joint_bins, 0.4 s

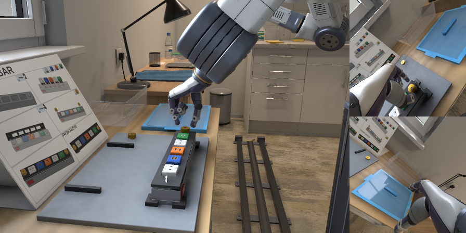R joints -35 23 39 135 46 -75 -8, 309 -410 236, 0 0 -100, 100 0 0, 96, tips 15 -12 123, 21 106 124, 4 106 125, -13 107 122, -28 104 102. L joints 40 17 -96 104 2 -75 78, 366 -61 89, -1 2 -100, -93 36 1, 20, tips 15 -22 124, 15 -71 125, 6 -43 74, -10 -40 66, -22 -40 59. Torso joints 848. Base. Camera 275 823 368, 13 -95 -28, -99 -14 0

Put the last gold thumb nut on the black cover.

128 128 128 128 128 128 128 255 128 128 128 128 128 128 128 128 128 128 128 128 128 128 128 145 112 145 94 153 142 115 55 128 128 128 128 128 128 128 128 128 128 128 128 129 129 129 129 128 128 128
